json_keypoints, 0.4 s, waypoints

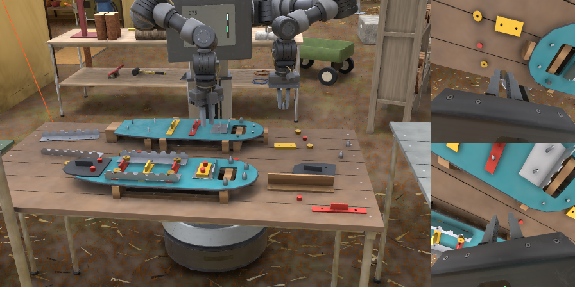R 577 -35 132, 0 0 -100, -50 86 0, 22. L 443 254 132, 0 0 -100, -14 -99 0, 15. Base. Camera 2108 -79 734, -91 4 -41, 6 100 -3
{"right": {"points": [577.1, -34.9, 252.4, 587.3, -53.0, 132.3, 566.2, -16.8, 132.4]}, "left": {"points": [443.4, 253.9, 251.5, 440.5, 237.3, 131.4, 445.5, 271.7, 131.6]}, "base": [0.0, 0.0, 0.000]}

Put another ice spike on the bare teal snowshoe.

{"right": {"points": [615.8, -61.0, 252.4, 630.1, -76.4, 132.4, 601.2, -45.9, 132.4]}, "left": {"points": [442.1, 147.8, 240.2, 440.2, 138.0, 120.2, 443.1, 157.8, 120.2]}, "base": [-0.1, 0.0, 0.000]}
